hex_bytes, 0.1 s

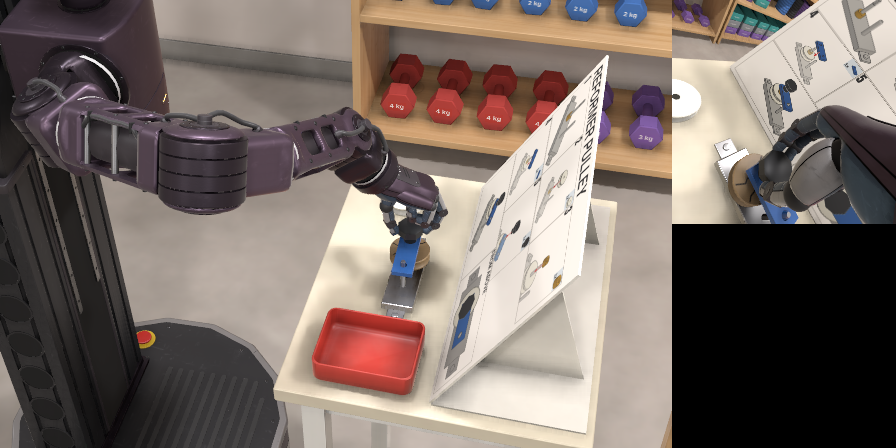R 75 981 1061, 0 100 -1, 98 0 21, 29, tips 14 18 104, 20 59 105, 5 59 105, -8 33 49, -18 33 44. Base. Camera 1063, -2 68 74, 100 3 0

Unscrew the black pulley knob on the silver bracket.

80C7F47FF81380563DD24800800800800800800800800800800800800800800800800800800
